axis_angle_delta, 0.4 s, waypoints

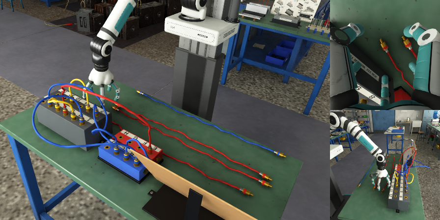R 679 -88 93, -2 -11 -99, 9 99 -11, 123, tips 0 -73 147, 65 -22 147, 40 55 147, -40 55 147, -64 -21 147. Base. Camera 1442 744 798, -70 -44 -57, -57 82 6

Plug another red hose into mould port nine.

position: 0.1 0.0 -3.8; rotation: -0.13 -0.16 0.98 6.2; gripper: 9.3; thumb: 0.0 1.3 0.0; index: -1.7 0.6 0.0; middle: -1.1 -1.5 0.0; ring: 1.1 -1.4 0.0; little: 1.7 0.6 0.0
